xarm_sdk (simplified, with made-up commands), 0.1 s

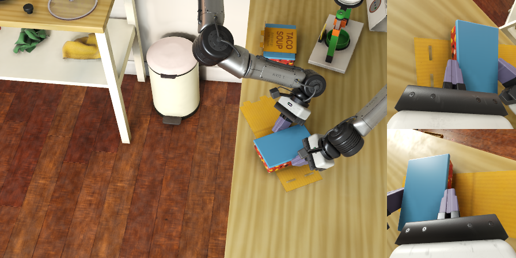R 473 24 33, 59 -48 -65, -74 -65 -20, 0. L 587 86 35, 0 -65 -76, -92 -29 24, 0. Base. Camera 1450 -71 1354, -58 -10 -81, -13 99 -3
right.set_servo_cartesian([473.4, 23.6, 32.7, -162.7, -47.2, -61.6])
right.set_gripper_position(0)
left.set_servo_cartesian([586.6, 85.8, 34.9, 162.2, -36.8, -61.4])
left.set_gripper_position(0)
base.move(0.0, 0.0, 0.0)

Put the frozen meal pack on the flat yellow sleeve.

right.set_servo_cartesian([478.7, 26.0, 33.5, -161.3, -46.9, -61.9])
right.set_gripper_position(9)
left.set_servo_cartesian([578.8, 78.8, 34.0, 160.8, -36.7, -61.6])
base.move(0.0, -0.3, 0.0)
